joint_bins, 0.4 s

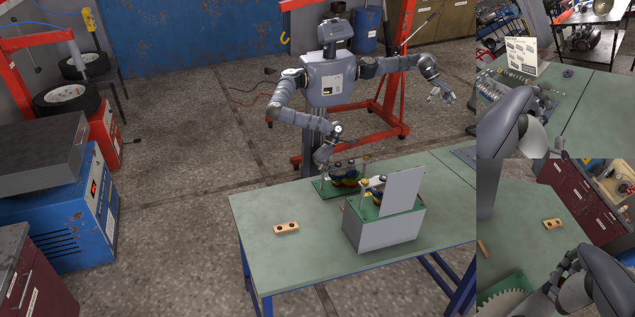R joints 87 33 -102 100 -125 99 -53, 559 -198 145, 0 0 -100, 53 -85 0, 0, tips 27 46 99, 19 54 105, 7 45 63, -10 43 56, -22 42 51. L joints 75 88 -53 126 64 -91 95, 467 418 356, 27 -20 -94, -57 -82 1, 30, tips 16 -16 107, 16 -78 108, 6 -43 74, -10 -40 66, -22 -39 59. Torso joints 783. Base. Camera 1787 -724 1230, -80 7 -60, 15 98 -9

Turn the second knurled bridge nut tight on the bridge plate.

132 129 130 127 131 129 123 0 129 130 128 128 126 130 128 128 128 128 128 128 128 128 128 128 127 128 129 128 127 129 80 128 128 128 128 128 128 128 128 128 128 128 128 128 128 128 128 128 128 128
